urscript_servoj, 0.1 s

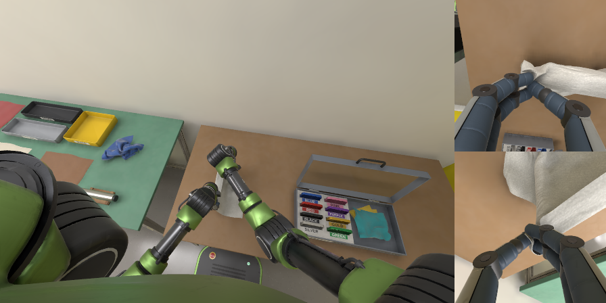R joints -42 19 73 -38 -72 -96, 540 115 986, 11 17 -98, -85 53 -1, 0, tips 0 -5 146, 12 2 146, -12 6 148. L joints -25 -28 121 -17 -56 -141, 335 115 985, 1 -13 -99, 99 11 0, 0, tips 0 5 144, 12 -4 146, -12 -3 146. Torso joints 833. Base. Camera 100 14 1825, 52 10 -85, 19 -98 0
servoj([-0.7317, 0.3317, 1.2655, -0.6557, -1.2555, -1.6721]) # right
rq_move(255) # right
set_thumb([0.000, -0.005, 0.146]) # right
set_index([0.012, 0.002, 0.146]) # right
set_middle([-0.012, 0.006, 0.148]) # right
servoj([-0.4407, -0.4917, 2.1160, -0.3053, -0.9782, -2.4572]) # left
rq_move(255) # left
set_thumb([0.000, 0.005, 0.144]) # left
set_index([0.012, -0.004, 0.146]) # left
set_middle([-0.012, -0.003, 0.146]) # left
set_torso([0.833])
set_base([0.000, 0.000, 0.0000])

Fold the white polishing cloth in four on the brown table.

servoj([-0.7647, 0.3769, 1.1668, -0.6755, -1.2334, -1.6068]) # right
set_thumb([0.000, 0.027, 0.125]) # right
set_index([0.012, -0.019, 0.134]) # right
set_middle([-0.012, -0.021, 0.133]) # right
servoj([-0.3625, -0.5136, 2.0956, -0.2769, -0.9233, -2.5268]) # left
set_thumb([0.000, -0.022, 0.127]) # left
set_index([0.012, 0.016, 0.134]) # left
set_middle([-0.012, 0.020, 0.133]) # left
set_base([0.000, 0.000, -0.0001])
